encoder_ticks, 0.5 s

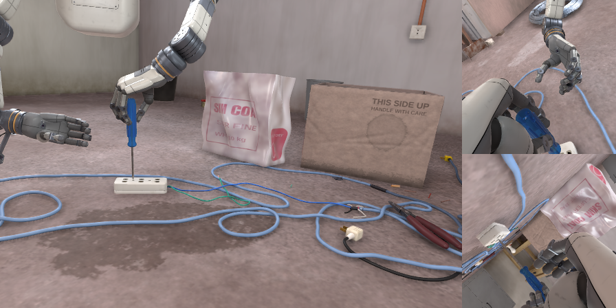R joints 26 20 -79 31 -5 66 -73, 391 -25 122, 74 67 3, -64 72 -28, 50, tips 15 14 124, 21 79 125, 4 79 125, -12 80 122, -27 82 109. L joints 69 28 -115 48 -26 61 85, 429 118 191, -26 -11 -96, -4 99 -10, 10, tips 16 -34 123, 21 -57 126, 4 -61 124, -13 -52 122, -28 -55 109. Torso joints 15. Camera 1246 157 329, -93 25 -26, 24 97 7
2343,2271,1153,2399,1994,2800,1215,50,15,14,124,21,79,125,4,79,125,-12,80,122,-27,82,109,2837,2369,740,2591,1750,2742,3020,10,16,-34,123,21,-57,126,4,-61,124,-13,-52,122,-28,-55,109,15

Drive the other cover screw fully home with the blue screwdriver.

2343,2271,1153,2398,1994,2801,1215,50,15,14,125,21,79,125,4,80,125,-12,80,122,-27,82,109,2902,2589,639,3055,1791,2118,3362,1,17,-63,110,20,-42,120,5,-45,116,-13,-52,122,-28,-56,109,15
